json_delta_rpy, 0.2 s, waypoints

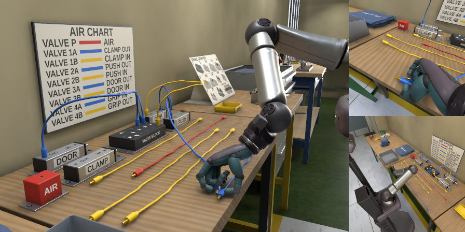R 390 447 2, -5 47 -88, 99 12 1, 15, tips 17 26 106, 17 68 107, 6 44 74, -10 40 65, -21 39 60. Base. Camera 167 1091 366, 45 -86 -24, -89 -46 -2

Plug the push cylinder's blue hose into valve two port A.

{"arm": {"position": {"x": 1.9, "y": 0.7, "z": -4.8}, "rotation": {"roll": 0.6, "pitch": 1.0, "yaw": -0.5}, "grip": 0.14, "thumb": {"thumb_x": -0.5, "thumb_y": 1.6, "thumb_z": -0.7}, "index": {"index_x": 0.0, "index_y": 0.0, "index_z": -0.1}, "middle": {"middle_x": -0.1, "middle_y": 0.6, "middle_z": 1.0}, "ring": {"ring_x": -0.1, "ring_y": 0.5, "ring_z": 1.0}, "little": {"little_x": 0.8, "little_y": 0.0, "little_z": 0.7}}, "base": {"forward": 0.2, "left": 0.0, "turn_left": 0.0}}
